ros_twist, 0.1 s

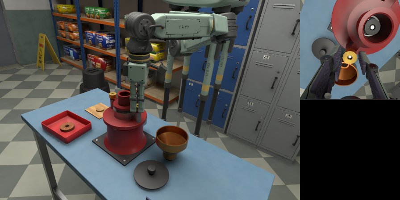R 761 163 200, 0 0 -100, -84 -54 0, 34. Camera 1177 531 512, -70 -54 -47, -63 78 5

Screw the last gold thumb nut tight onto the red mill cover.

twist: {linear: {x: -0.006, y: -0.002, z: 0.004}, angular: {x: 0.01, y: 0.01, z: -1.33}}
gripper: {position: 0.000}
